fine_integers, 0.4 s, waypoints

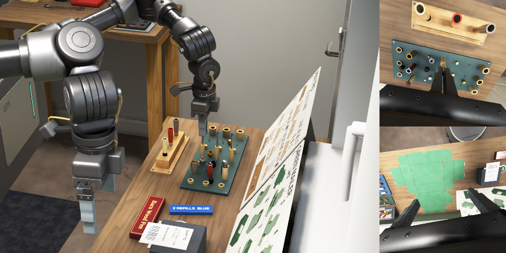R 458 -425 383, 0 0 -100, 0 100 0, 110. L 546 325 102, 0 0 -100, 12 99 0, 5. Base. Camera 726 -1231 1022, -12 86 -50, 99 14 1
45804,-42477,38282,9,31396,-40,11000,54628,32453,10246,1906,31345,-65,468,0,0,0

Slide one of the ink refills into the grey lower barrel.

45789,-42489,38286,12,31394,-37,11000,54639,32453,11832,1916,31335,-59,8,-8,0,0
